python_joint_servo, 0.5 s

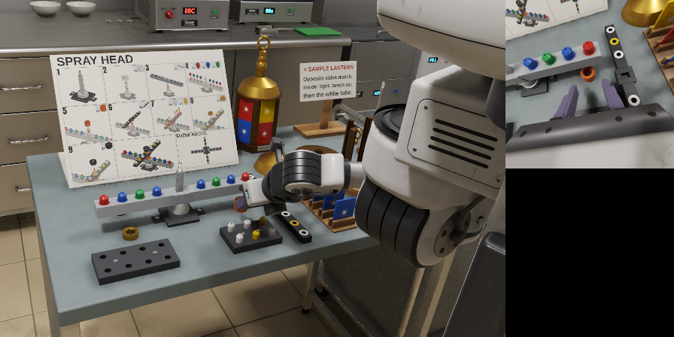R joints 103 79 -107 142 -153 69 72, 635 -196 43, 67 -26 -70, -37 -93 -1, 44. Torso joints 640. Base. Camera 76 507 590, 56 -69 -46, -75 -66 9
arm.servo_j([1.795, 1.388, -1.875, 2.482, -2.673, 1.206, 1.265])
arm.gripper.move(0.044)
torso.move(0.640)
base.move(0.000, 0.000, 0.000)

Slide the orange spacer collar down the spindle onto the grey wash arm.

arm.servo_j([1.720, 1.365, -1.873, 2.363, -2.678, 1.164, 1.253])
